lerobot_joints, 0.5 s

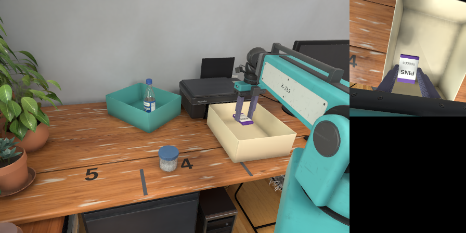R joints 57 90 29 1 -90 -16, 348 -461 158, 1 1 -100, -66 -75 -1, 54. Torso joints 645. Camera 196 428 622, 43 -76 -49, -86 -51 3
{"j1.pos": 57.4, "j2.pos": 90.1, "j3.pos": 28.6, "j4.pos": 0.6, "j5.pos": -90.1, "j6.pos": -16.2, "grip.pos": 42, "t1.pos": 645.3}

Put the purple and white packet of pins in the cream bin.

{"j1.pos": 63.8, "j2.pos": 81.1, "j3.pos": 36.0, "j4.pos": 0.0, "j5.pos": -81.3, "j6.pos": -17.2, "grip.pos": 41, "t1.pos": 645.4}
